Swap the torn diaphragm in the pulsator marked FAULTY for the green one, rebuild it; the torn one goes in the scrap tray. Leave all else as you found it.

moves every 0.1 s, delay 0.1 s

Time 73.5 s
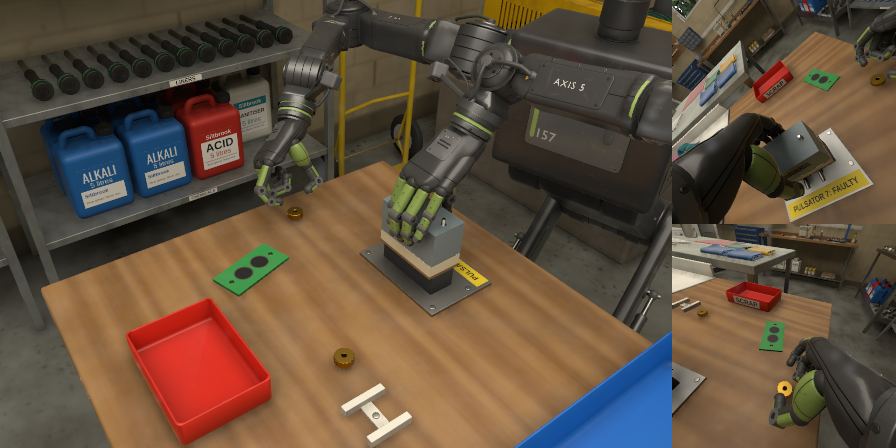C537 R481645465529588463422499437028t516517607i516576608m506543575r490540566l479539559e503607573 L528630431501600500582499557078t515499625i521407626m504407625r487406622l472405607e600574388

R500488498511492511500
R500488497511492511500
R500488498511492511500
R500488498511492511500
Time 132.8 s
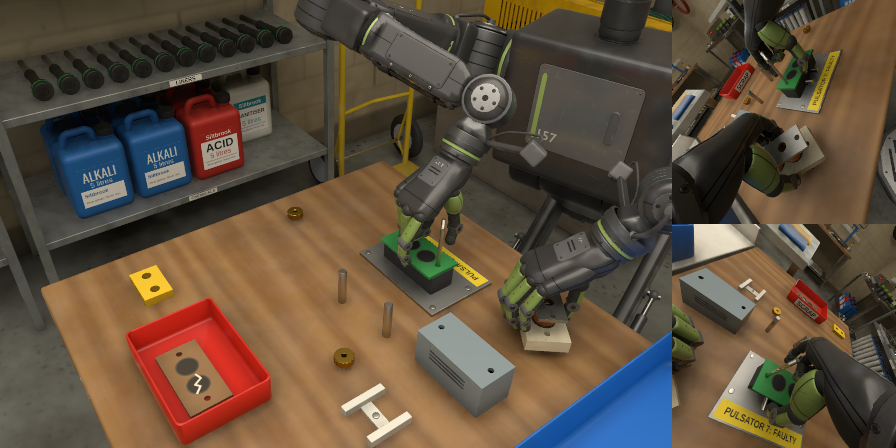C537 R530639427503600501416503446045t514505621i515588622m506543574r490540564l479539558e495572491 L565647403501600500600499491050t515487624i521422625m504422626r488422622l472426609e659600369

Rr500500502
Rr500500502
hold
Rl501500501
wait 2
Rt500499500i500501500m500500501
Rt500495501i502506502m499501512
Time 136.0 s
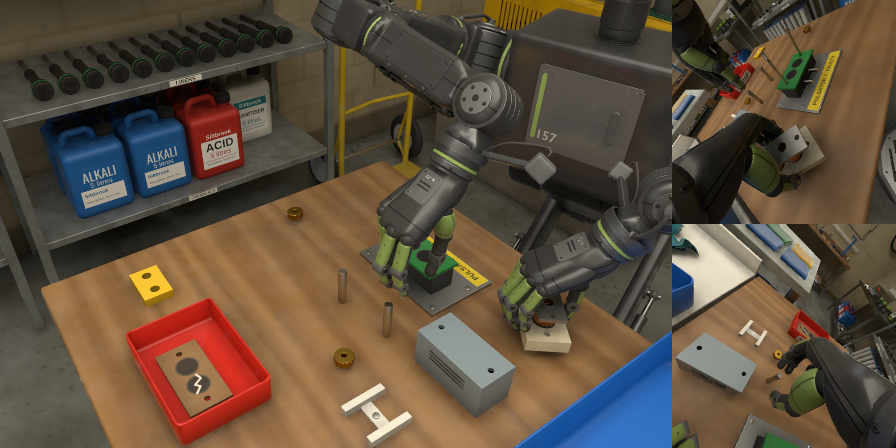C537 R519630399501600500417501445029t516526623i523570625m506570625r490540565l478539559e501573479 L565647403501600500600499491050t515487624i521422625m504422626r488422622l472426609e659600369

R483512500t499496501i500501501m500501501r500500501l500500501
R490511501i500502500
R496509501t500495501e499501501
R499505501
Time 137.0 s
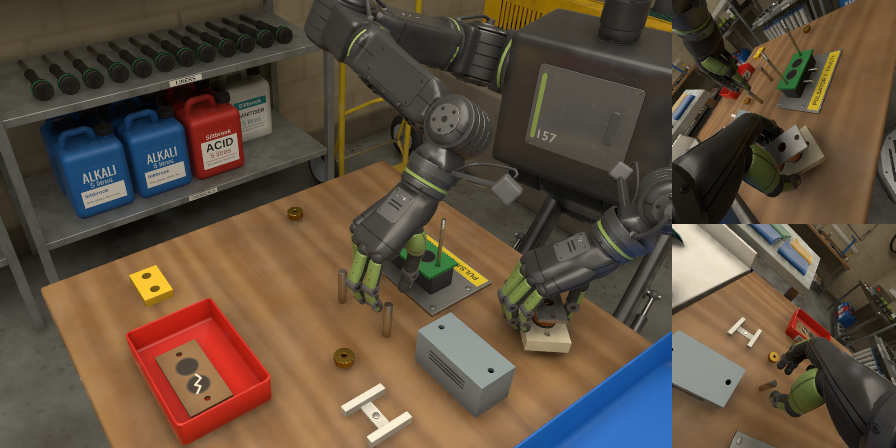C537 R514636399500600500417500445032t515523624i524571625m506570626r490540566l478539559e499576480 L565647403501600500600499491050t515487624i521422625m504422626r488422622l472426609e659600369

R503517501t500505500i500496500
R501516501t500504500i500496500m500494499
R501510501t500504500i500496500m500494500
Rt500504500i500496500
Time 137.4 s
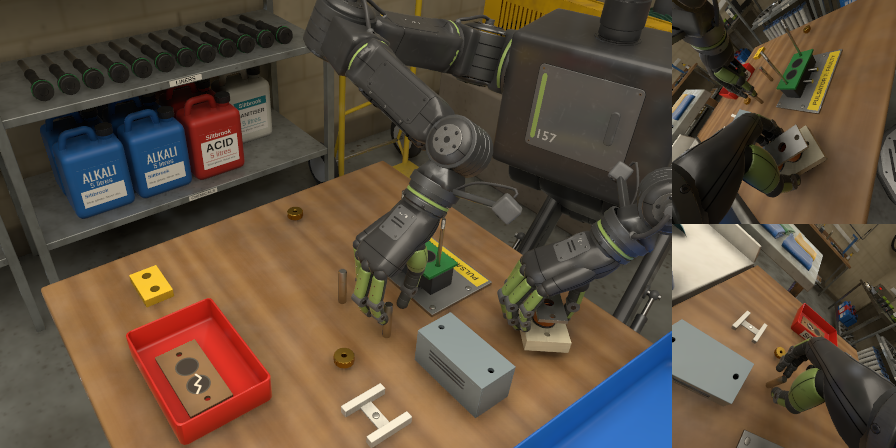C537 R515642399500600500417500445019t515529624i524565625m506562625r490540566l478539559e499578479 L565647402501600500600499491050t515487624i521422625m504422626r488422622l472426609e659600369

R500501501t500504500i500495500m500495500
Rt500504500i500495500m500495500 Lt502470493i501516497m500510497r499504499
Rt500504500i500495500m500495500
Rt500504500i500495500m500495500
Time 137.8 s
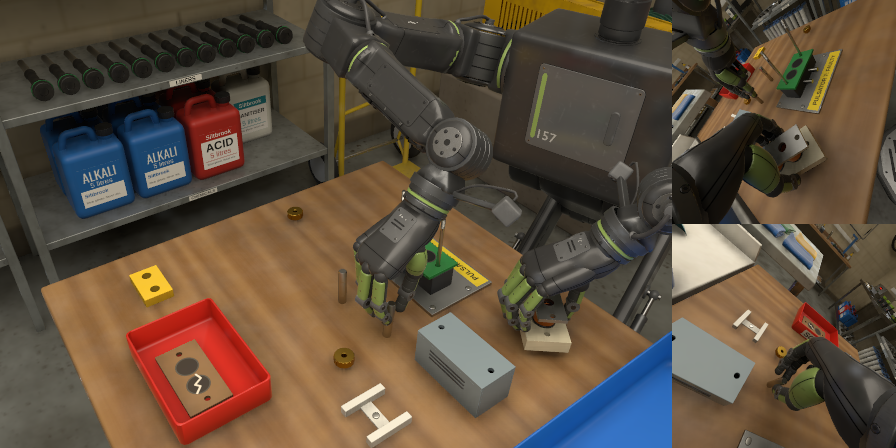C537 R515643399500600500417500445009t515534624i524559625m506556626r490540566l478539559e499579479 L565647402501600500600499491050t515487624i522422625m504422625r487422621l472426609e659600369

Rt500499500i500495500m500499500
Ri500495500
Ri500495500
Rt500504500i500499500m500497499
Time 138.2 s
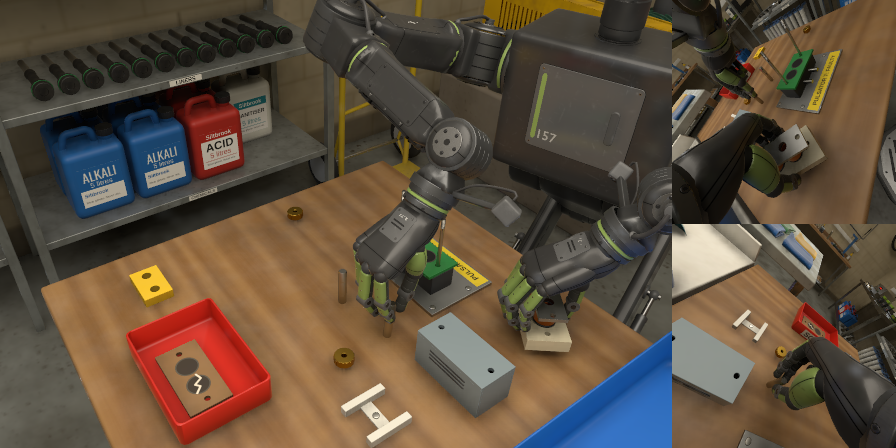C537 R515642399500600500417500445007t516532625i524554626m506556626r490540566l478539559e499579479 L565647402501600500600499491050t516487624i522422625m504422625r487422621l472426609e659600369

Rt500508498i499499499m500495498r500500498l501500498
Rt500509498i499499499r500500497
Rt500508497i499497498l501501497
Rm500495498r500500497
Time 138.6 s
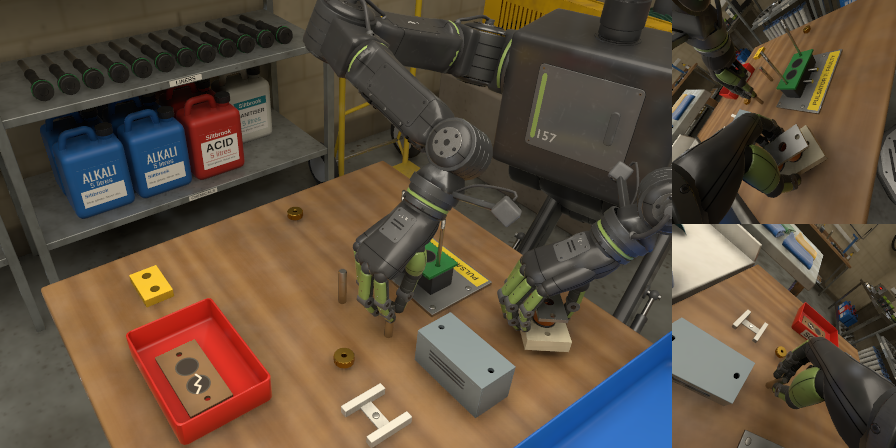C537 R515643399500600500417500445004t516535624i523554625m506555626r490540564l479540557e498579479 L565647402501600500600499491050t516487624i522422625m504422625r487422621l472426609e659600369

Rr500500497l501500498
R500498501l500500498
R500492502r500500497l500500498 Lt500470493i499516497
R500484505m499495497l500500498
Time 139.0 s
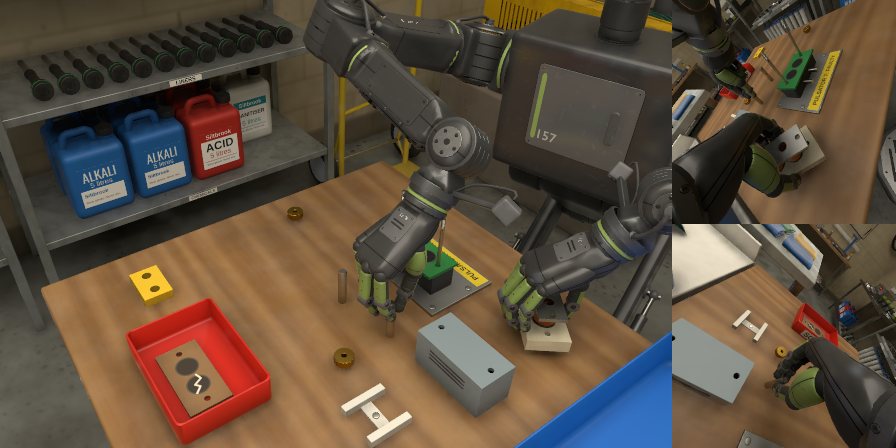C537 R514641399500600500417500445004t516535624i523553625m507554626r490540561l479540555e499578479 L565647402501600500600499491050t515487624i522422625m504422625r487422621l472426609e659600369

R499475515t499508498r500501497l500501498
R498470527500500501500l500501498
R501472538500500502500r500501498l500501498
R509477543500500502500t500509498r500501498l500501498
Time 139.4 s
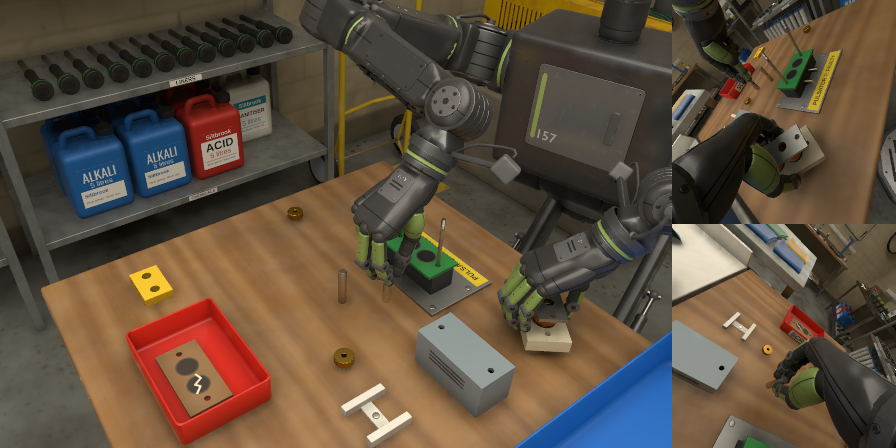C537 R514629409499600499417499445003t516535624i523553625m506554625r490541558l478541552e496571489 L565647402501600500600499491050t515487624i521422625m504422625r487422621l472426609e659600369

R520484542501500502500t500510497i499496499m500494497
R530491537r500501499
R533500527501500501500r500502499e507487500
R530508518501500501500m500493497
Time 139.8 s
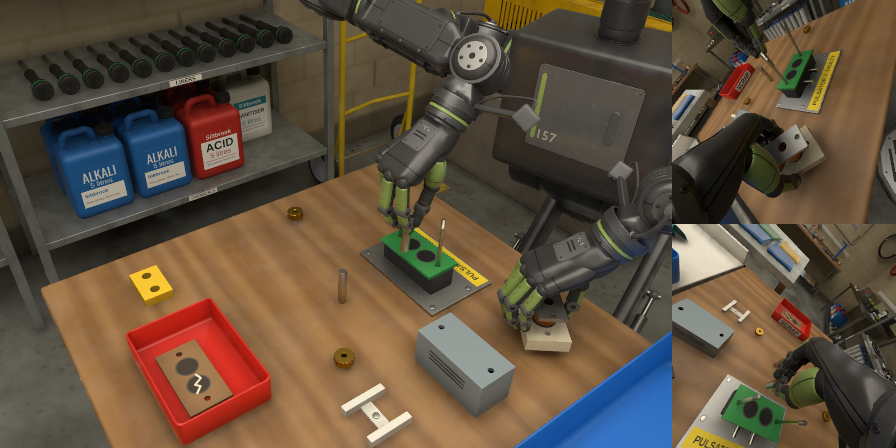C537 R525625425496600500417496444003t516536624i523553625m506554625r490542556l478542551e497566495 L565647403501600500600499491050t515487624i521422625m504422625r487422621l472426609e659600369

R520512510 Lt499470493r501504500
R509513504
hold
R501503501
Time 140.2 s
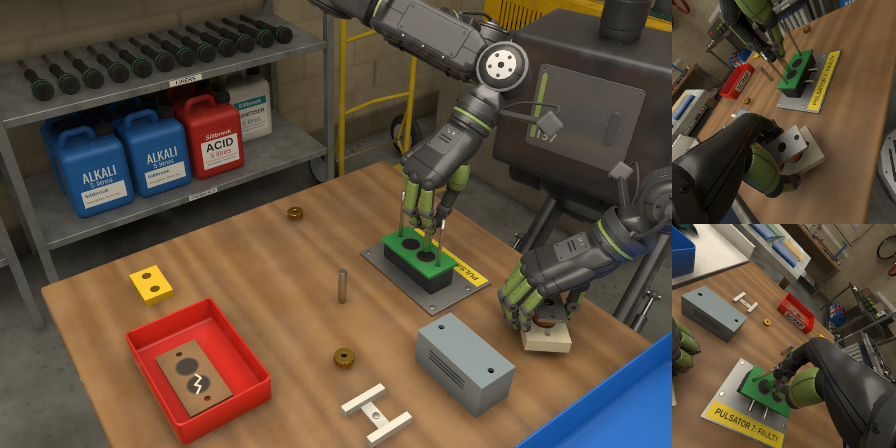C537 R530629427495600500417496444003t516536624i523553625m506555626r490543556l478542551e498566492 L565647403501600500600499491050t514487624i521422625m504422625r487421622l472426609e659600369

hold
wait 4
R499501499500500498500
R497502499501500497500
R498503500
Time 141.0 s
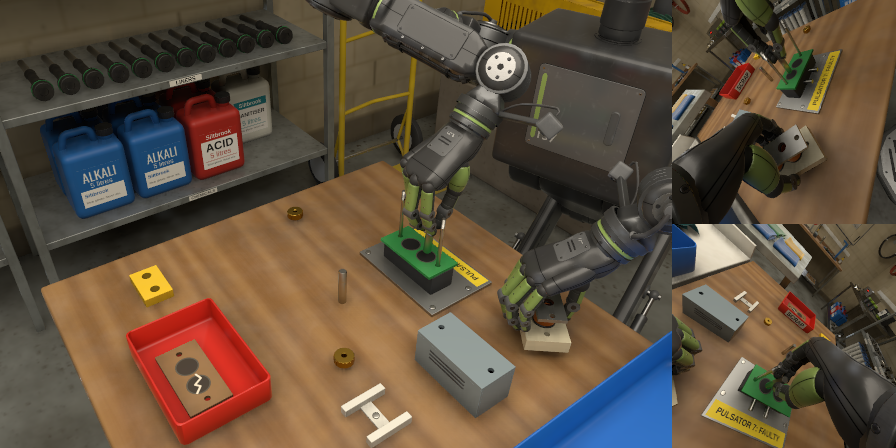C537 R530630427497600501417498444003t516536624i523553625m506555626r490543556l478542551e497566492 L565647403501600500600499491050t514487624i521422625m504422625r487421622l472426609e659600369

R500503500500500499500
R501503500
R500503501t499510497i499497499
R500503501
